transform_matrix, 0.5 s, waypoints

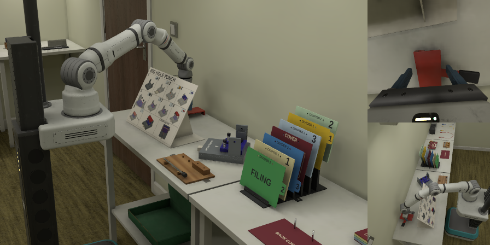R 680 315 59, 0 0 -100, -5 100 0, 88. Base. Camera -389 -1879 850, 41 85 -34, 90 -43 0
matrix: -0.998 -0.055 0.001 0.680 -0.055 0.998 0.002 0.315 -0.001 0.002 -1.000 0.059; gripper: 0.088
base: 0.000 0.000 0.000

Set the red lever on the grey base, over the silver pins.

matrix: -0.998 -0.055 0.000 0.680 -0.055 0.998 0.002 0.314 0.000 0.002 -1.000 0.028
